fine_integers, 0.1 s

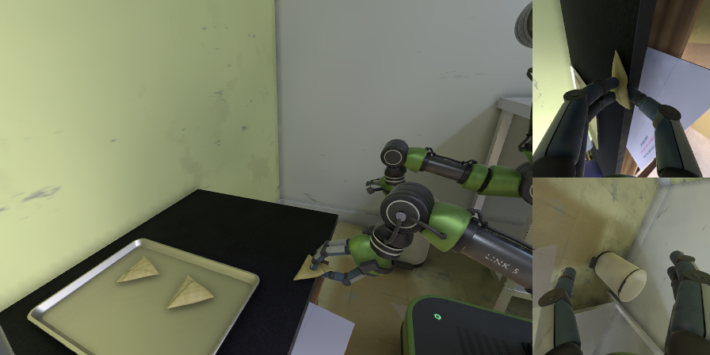R 366 -342 540, 26 -59 -76, 50 -59 63, 126, tips 0 -75 146, 12 74 147, -12 74 147. L 473 152 593, 82 0 -58, -58 0 -82, 8, tips 0 13 146, 12 -11 148, -12 -14 148. Camera 386 593 1003, 41 -83 -39, -91 -42 -4
36619,-34247,54034,23161,7650,823,12610,0,-7486,14558,1151,7365,14673,-1151,7366,14673,47309,15198,59325,-16432,16457,-8539,843,0,1304,14610,1151,-1147,14799,-1152,-1352,14799

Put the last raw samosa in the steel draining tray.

36615,-34256,54036,23163,7651,824,12610,0,-7483,14560,1152,7360,14675,-1152,7360,14675,47962,15783,61698,-16430,16449,-8545,0,0,971,14488,1151,-632,14576,-1152,-826,14606
